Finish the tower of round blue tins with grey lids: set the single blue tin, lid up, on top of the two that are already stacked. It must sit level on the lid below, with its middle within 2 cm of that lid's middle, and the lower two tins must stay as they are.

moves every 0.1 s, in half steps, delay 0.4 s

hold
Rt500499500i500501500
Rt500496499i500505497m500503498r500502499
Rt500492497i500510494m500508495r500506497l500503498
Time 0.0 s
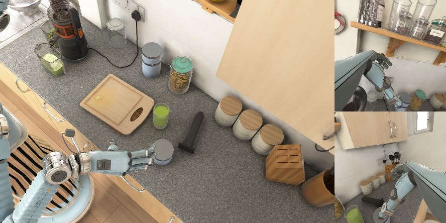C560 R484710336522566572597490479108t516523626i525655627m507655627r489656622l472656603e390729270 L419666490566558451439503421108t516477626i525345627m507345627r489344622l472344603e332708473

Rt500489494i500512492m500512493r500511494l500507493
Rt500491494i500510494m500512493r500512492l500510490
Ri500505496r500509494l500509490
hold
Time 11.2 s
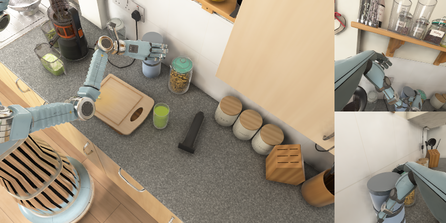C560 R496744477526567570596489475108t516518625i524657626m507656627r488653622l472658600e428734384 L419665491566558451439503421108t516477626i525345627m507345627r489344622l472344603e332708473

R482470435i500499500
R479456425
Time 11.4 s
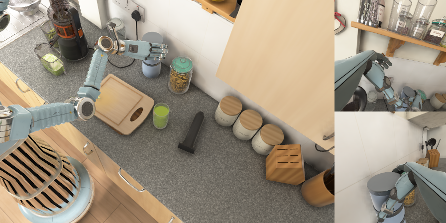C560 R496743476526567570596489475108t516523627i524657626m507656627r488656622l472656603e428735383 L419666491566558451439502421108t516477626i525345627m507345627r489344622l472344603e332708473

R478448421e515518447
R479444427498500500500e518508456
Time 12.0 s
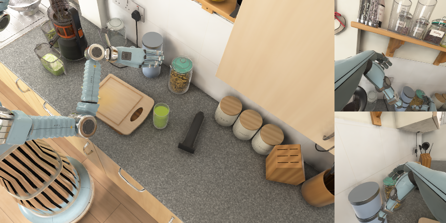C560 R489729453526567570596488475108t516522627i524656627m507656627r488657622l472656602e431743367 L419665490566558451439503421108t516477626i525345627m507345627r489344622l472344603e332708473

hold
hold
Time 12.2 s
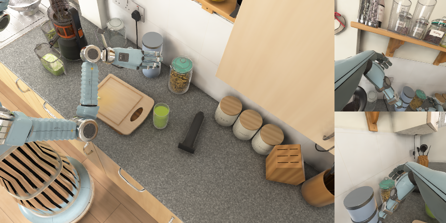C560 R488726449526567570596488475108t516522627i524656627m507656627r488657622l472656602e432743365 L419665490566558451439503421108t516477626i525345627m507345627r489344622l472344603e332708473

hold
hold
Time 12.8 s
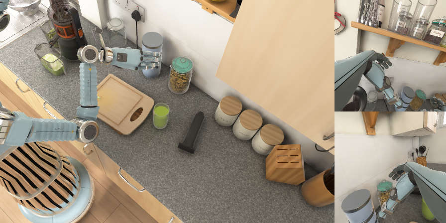C560 R488724447526567569596489475108t516522627i524656627m507656627r488657622l472656602e433743364 L419665491566558451439503421108t516477626i525345627m507345627r489344622l472344603e332708473

hold
hold
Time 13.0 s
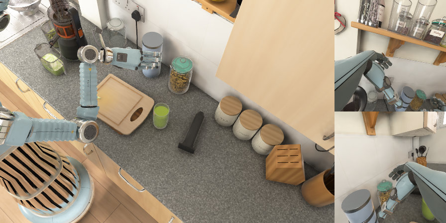C560 R488724447526567569596489475108t516522627i524656627m507656627r488657622l472656602e433743364 L419665491566558451439503421108t516477626i525345627m507345627r489344622l472344603e332708473

hold
hold
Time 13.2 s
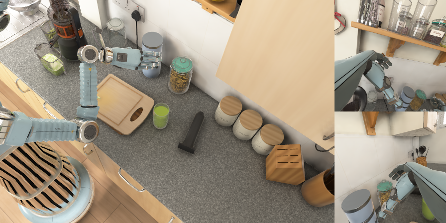C560 R488724447526567569596489475108t516522627i524656627m507656627r488657622l472656602e433743364 L419665491566558451439503421108t516477626i525345627m507345627r489344622l472344603e332708473

done
